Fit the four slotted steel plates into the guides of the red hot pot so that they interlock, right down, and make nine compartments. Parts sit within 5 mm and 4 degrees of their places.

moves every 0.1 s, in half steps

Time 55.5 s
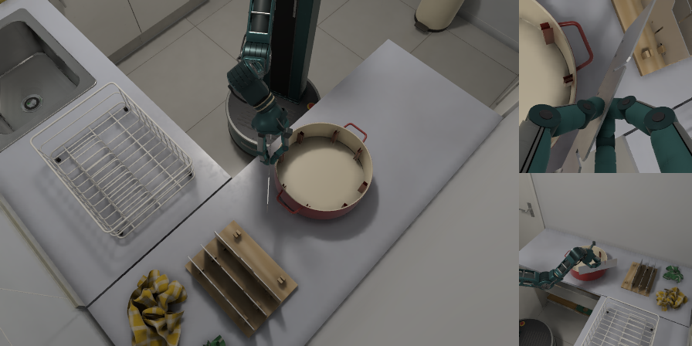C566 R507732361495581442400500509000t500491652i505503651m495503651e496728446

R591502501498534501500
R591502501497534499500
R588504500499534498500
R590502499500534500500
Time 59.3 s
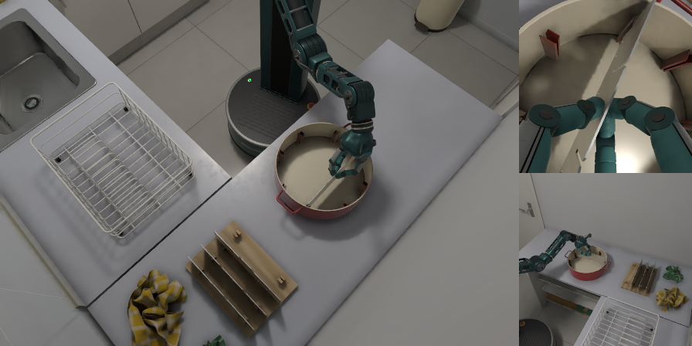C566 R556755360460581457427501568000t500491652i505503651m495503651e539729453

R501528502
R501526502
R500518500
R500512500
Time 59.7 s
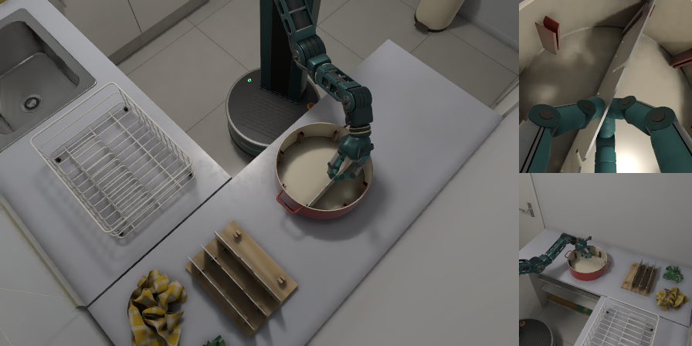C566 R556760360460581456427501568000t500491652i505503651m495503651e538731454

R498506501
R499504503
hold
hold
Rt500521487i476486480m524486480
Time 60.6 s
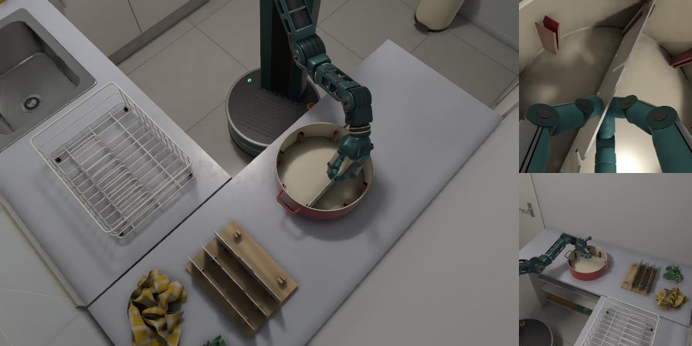C566 R556760360460581456427501568002t500488653i507504652m493504652e538732454

R500490500t500499499i501501499m499501499
R500476500t500495499i505503499m495503499
R500458500t500490499i510506500m490506500
R499442498498496494500t500491500i510506501
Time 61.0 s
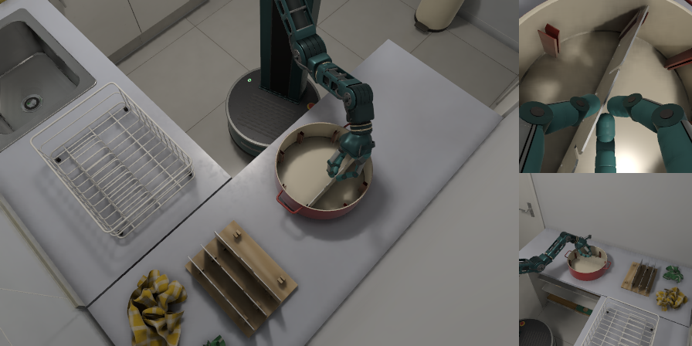C566 R556755360460581456427501568012t500483652i511506651m489507651e539730453

R498438494494492490500t500496500i507504501
R498452490491488482500t500500501i502501501
R497472488489484478500m499500501
R499482487489480477500
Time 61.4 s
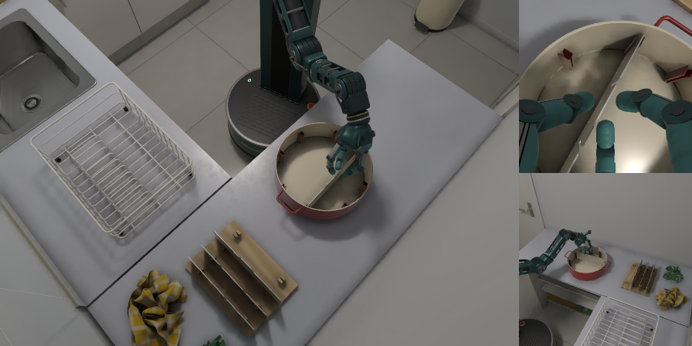C566 R556745358475582448422514561025t500479653i518510653m482510652e535731452

R499484487489480477500
R499484486487482477500
R499486487487482477500
R499486487489482477500
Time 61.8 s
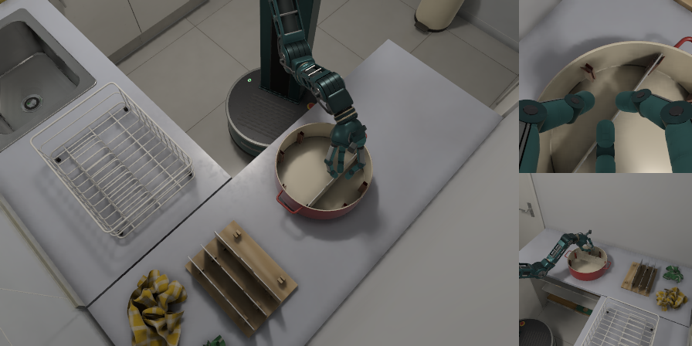C566 R557741355497579439418533547024t500479653i517510653m482510653e527735453

R497486488489482478500
R498490490491486482500
R500494494492490486500
R500496496
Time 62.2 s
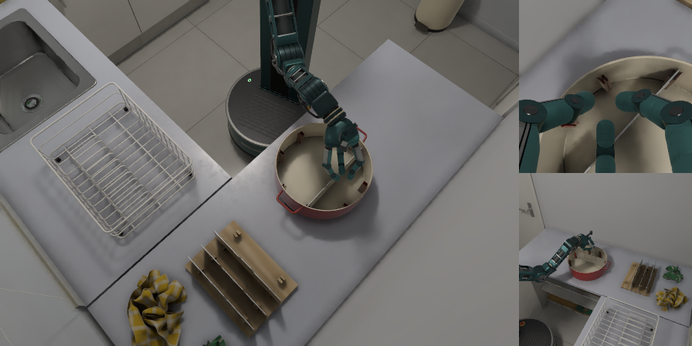C566 R557739352515574434419548535024t500479653i517510653m482510653e522737453

R499498498499498498500
hold
hold
hold
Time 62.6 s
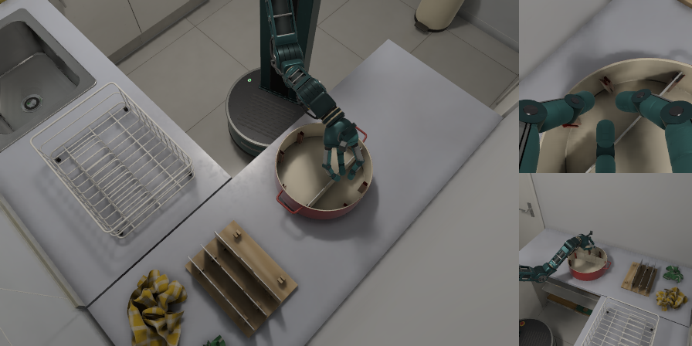C566 R557739352516573434420549534024t500479653i517510653m482510653e521737453

hold
hold
B506500498
B517500495
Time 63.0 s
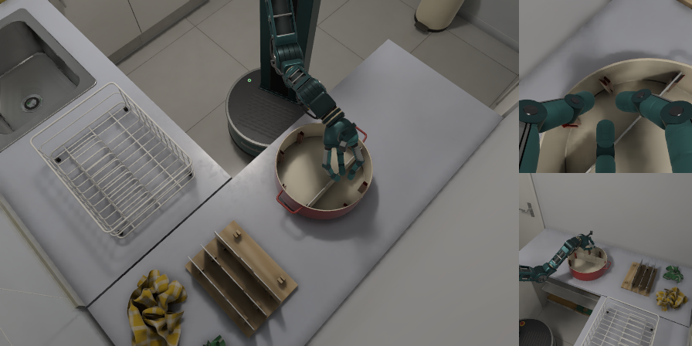C566 R557738352516573434420548534024t500479653i517510653m482510653e521737452

B529500492
B539500488
B549499485
B556499483
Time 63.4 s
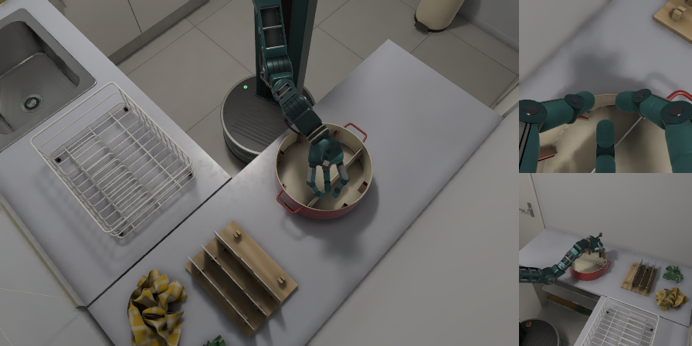C566 R543739336513573433421548537024t500479653i517510653m482510653e510737438

B561499483
B564499482
B565499481
B563499481
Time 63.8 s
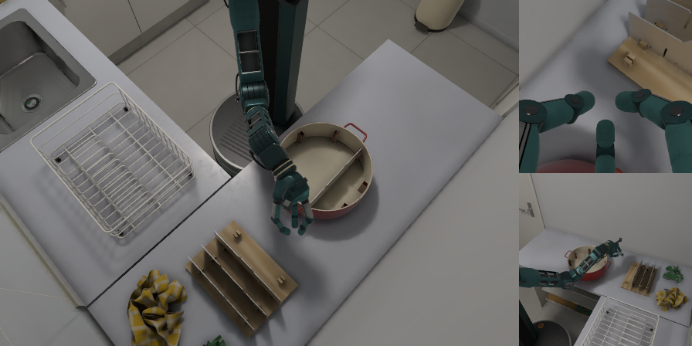C566 R518739310510573433423548542024t500479653i517510653m482510653e491737414

B559499482
B553499485
B545499488
B536499490
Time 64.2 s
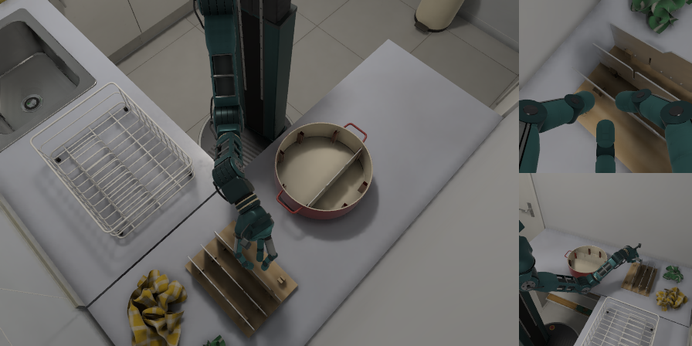C566 R495739289507573433425548545024t500479653i517510653m482510653e474737394

B525500493
B513500497
hold
hold
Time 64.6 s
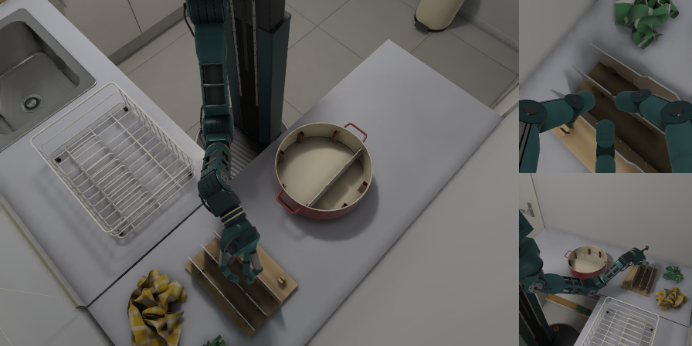C566 R488739283506574432426548546024t500479653i517510653m482510653e469737389

hold
hold
hold
hold
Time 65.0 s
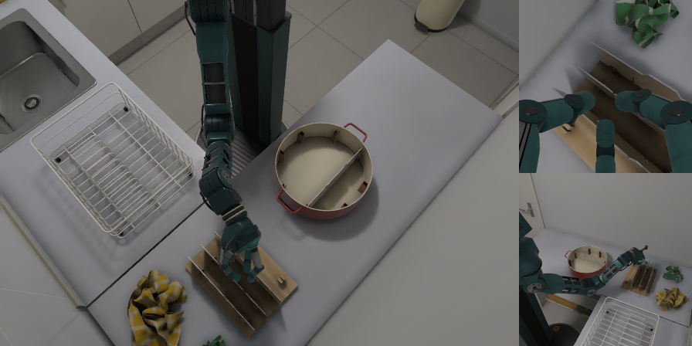C566 R488739284506573432426548546024t500479653i517510653m482510653e469737389

hold
hold
R500500500499490509500
R500500500498476522500
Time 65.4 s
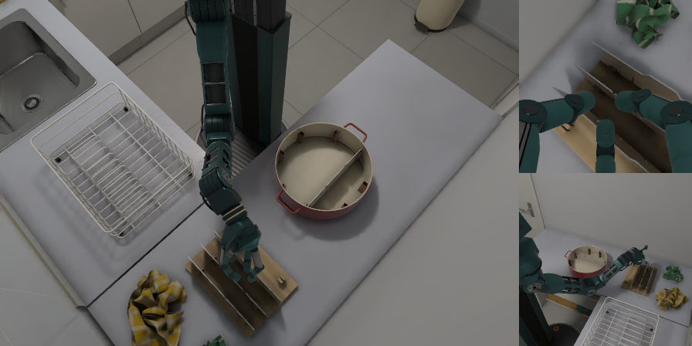C566 R489739284505573432423546544024t500479653i517510653m482510653e468737388

R500500500497466531500
R500500500498458539500
R500498500498448548500
R500498500496438555500
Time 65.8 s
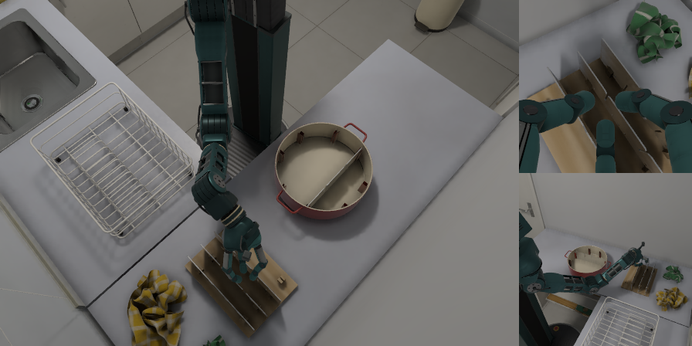C566 R488739284505573432403521515024t500479653i517510653m482510653e467731384

R498500501496432562500
R497500499496430566500
R500498500496428566500
R503498501497428568500
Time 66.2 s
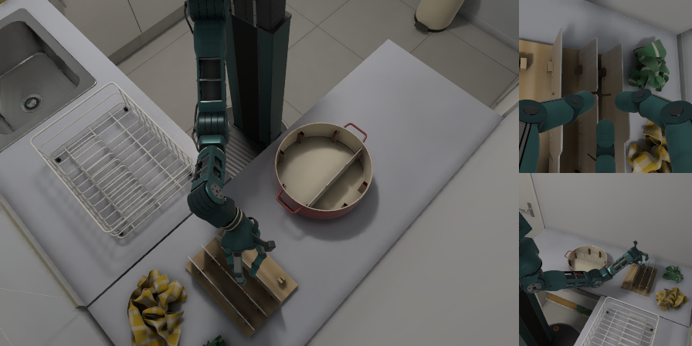C566 R488739284505573432407479470024t500479653i517510653m482510653e467718377

R502498499497428568500
R502498499496428566500
R500498500496428566500
R500500500495428569500
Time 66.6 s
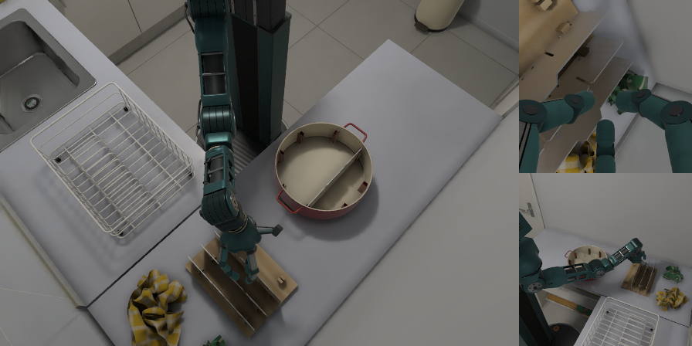C566 R488739284506573432465438430024t500479653i517510653m482510653e473705374

R503498501495428569500
R503498501497428568500
R500500500497428568500
R500500500494428567500
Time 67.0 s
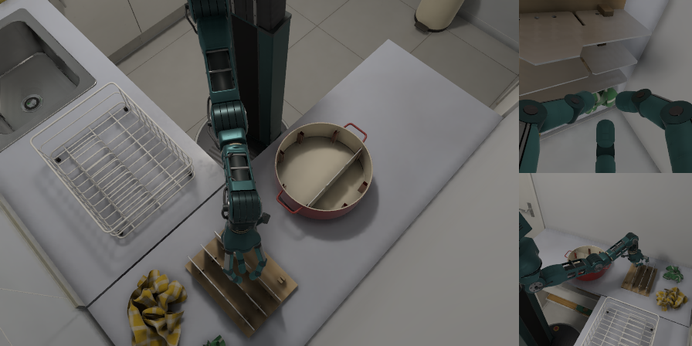C566 R488739284506573432539436434024t500479653i517510653m482510653e480702374

R500500500494428567500
R500500500495428569500
R500500500495428569500
R501500502494430567500
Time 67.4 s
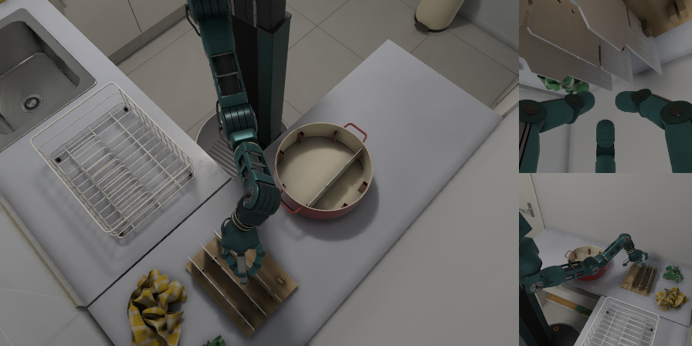C566 R489739284506573432591469474024t500479653i517510653m482510653e485713378

R498500501496438560500
R500502500495444553500
R500502500496452545500
R499500503498460538500
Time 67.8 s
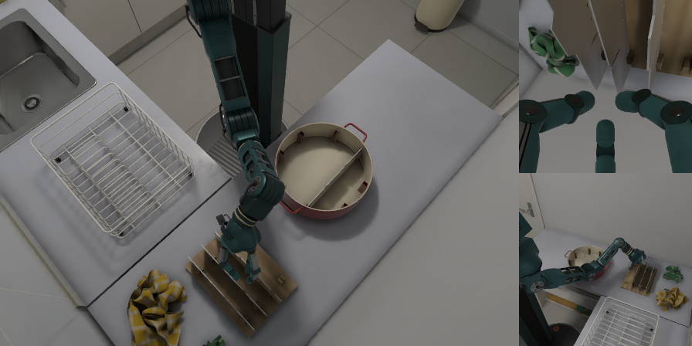C566 R488739284506574432598508517024t500479653i517510653m482510653e486725384

R494500500497466529500
R489502500498470522500
R485502500502472516500
R482502498504470509500
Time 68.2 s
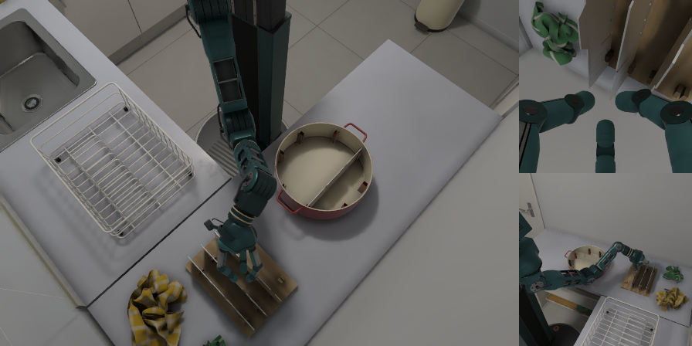C566 R487739284507574433589525537024t500479653i517510653m482510653e483730386

R480504497507470497500
R479504495513472489500
R477504496515476483500
R480506497515478479500
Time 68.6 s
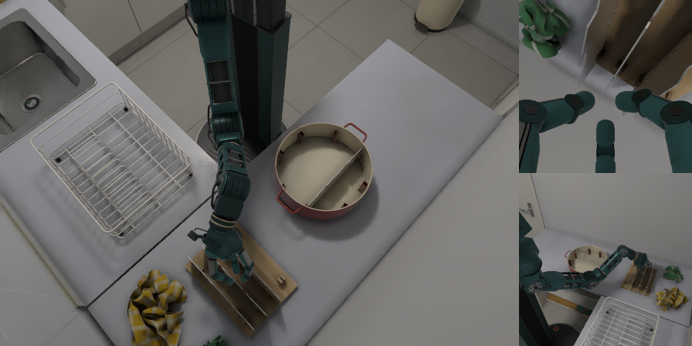C566 R482740283526578444579517559024t500479653i517510653m482510653e474729384

R484512498513482480500
R488520498511486485500
R494526500509490490500
R498524501506494493500
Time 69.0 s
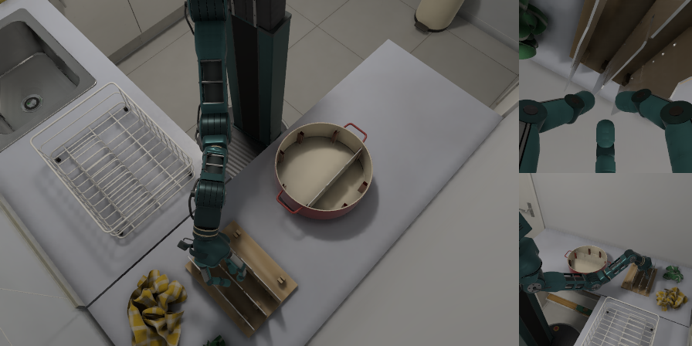C566 R480744283541579454573502569024t500479653i517510653m482510653e467726382

R498516501503496497500
hold
hold
hold
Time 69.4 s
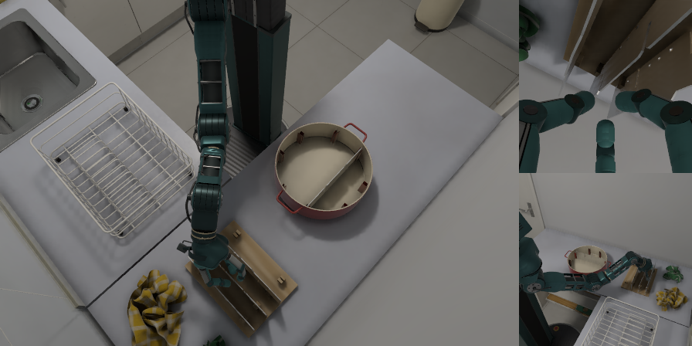C566 R480746283543579456571500570024t500479653i517510653m482510653e466726382

R502520499t500506500i495497500m505497500
R504538499
R502544499t500506500i495497500
R500540500t500506500i495497500m505497500
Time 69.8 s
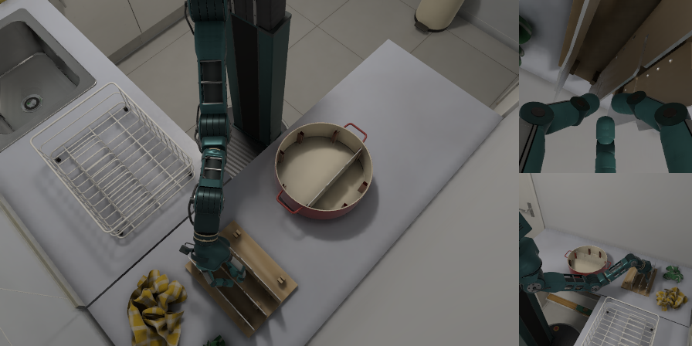C566 R481752283543579456571500570014t500485653i513507653m486508653e467729383

R498530501t500506500i495497500m505497500
R500520500t500506500i495497500m505497500
R500512500i495497499m505497499
R500508500t500506497i493496496m507496496
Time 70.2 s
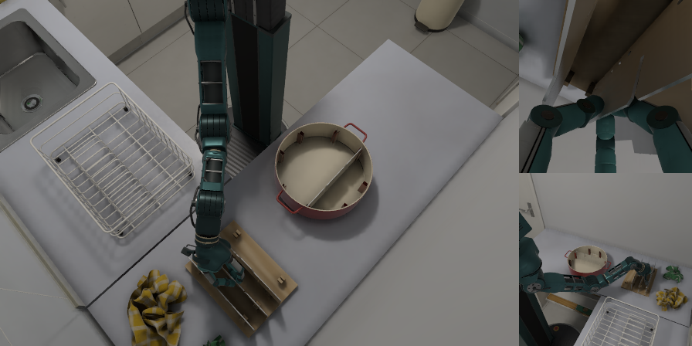C566 R481757283543579456571500570005t500489654i509505653m491505653e467730384

Rt500517490i482489487m519489487
Rt500527481i472484475m528483475
Rt500529479i470482472m530482473
Ri471483473m528483474
Rt500527481i471483474m528483475
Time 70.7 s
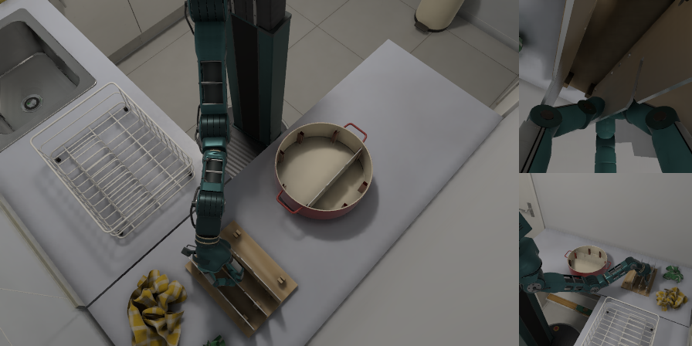C566 R481758283543579456571500570000t500491652i506503651m494503651e467730384

Rm528483475
Ri472483474m527483475
hold
Ri472482475m527483476
Ri470483473m529483473
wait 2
R500488500
R500470500
R501442497497500499500
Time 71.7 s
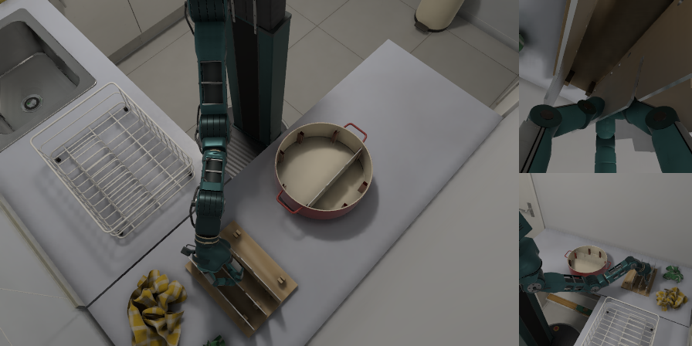C566 R480755283543579456572500570000t500491652i505503651m494503651e467730384

R500422500
R500402504
R504398511500498500500
R522414534500494500500
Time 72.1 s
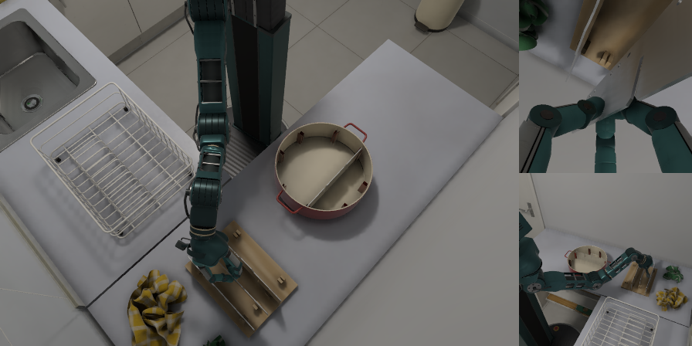C566 R481736284543579456571500570000t500491652i505503651m494503650e467723380

R541440561500488500500
R553468580500478500500
R555488586500470500500
R551500579502466499500
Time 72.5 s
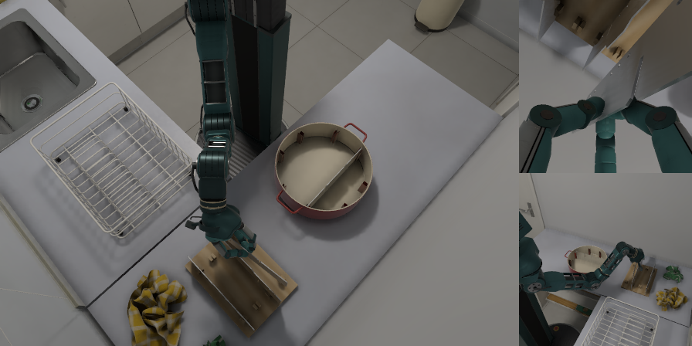C566 R490728297548579461563501578000t500491652i505503651m494503650e470728383

R545506570502464499500
R544508567500462500500
R544508567500460500500
R544506567502460499500
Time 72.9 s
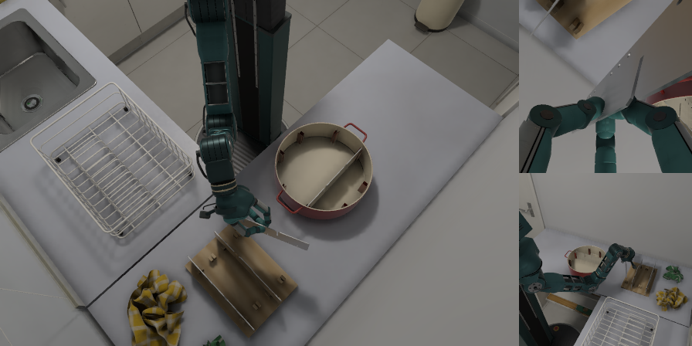C566 R500729313556579475540501592000t500491652i505503651m494503650e471734387

R543506565502462499500
R542504563500462500500
R542506563500462500500
R543506565500462500500
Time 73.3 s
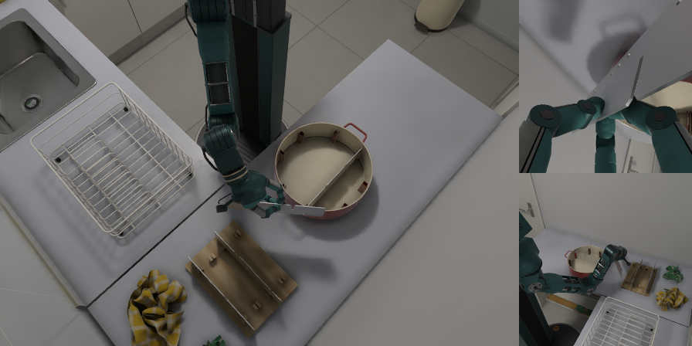C566 R510731330561579494508501600000t500491652i505503651m494503650e472738390

R543504565500462500500
R543504565502462499500
R542504563502464499500
R542504563500462500500
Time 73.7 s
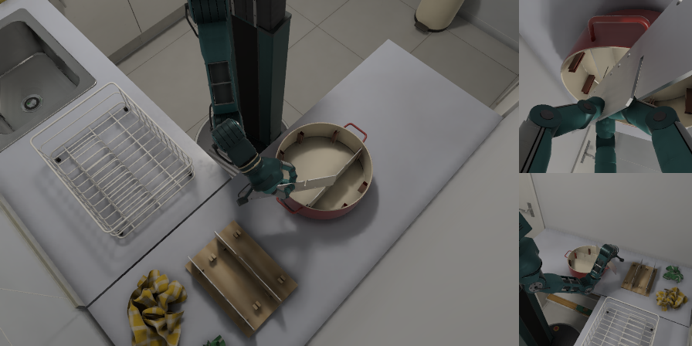C566 R520732344560579512480501598000t500491652i505503651m494503650e475740392

R543504565500462500500
R545504564500464500500
R544504562500464500500
R542504563502462499500
